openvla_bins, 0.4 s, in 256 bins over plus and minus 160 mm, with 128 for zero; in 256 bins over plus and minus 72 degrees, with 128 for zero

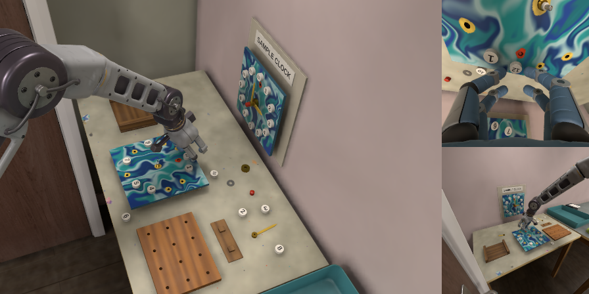R -85 5 1166, 21 45 87, -69 -56 46, 29, tips 18 -22 147, 18 22 146, -18 22 146, -18 -22 146. Base. Camera 1723, 7 -68 -73

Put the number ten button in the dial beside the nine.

171 149 107 114 129 156 58 128 128 128 128 128 128 128 128 128 128 128 128 128 128 128
